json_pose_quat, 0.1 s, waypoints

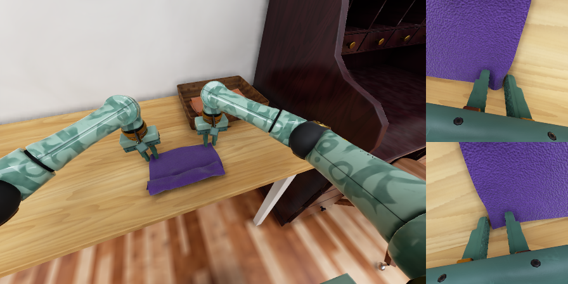R 622 -113 795, 0 7 -100, -6 100 7, 24. L 607 112 795, 1 -7 -100, -6 100 -8, 22. Base. Head -14 46. Camera 205 -20 1239, 68 -17 -72, -25 -97 0
{"right": {"position": [0.622, -0.113, 0.795], "rotation": [0.003, -0.029, 0.999, 0.037], "gripper": 0.024}, "left": {"position": [0.607, 0.112, 0.795], "rotation": [0.005, -0.032, 0.999, -0.037], "gripper": 0.022}, "base": [0.000, 0.000, 0.000], "head": [-0.250, 0.799]}

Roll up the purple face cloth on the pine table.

{"right": {"position": [0.621, -0.109, 0.795], "rotation": [0.001, -0.026, 0.999, 0.037], "gripper": 0.014}, "left": {"position": [0.607, 0.110, 0.793], "rotation": [0.002, -0.036, 0.999, -0.033], "gripper": 0.014}, "head": [-0.248, 0.799]}
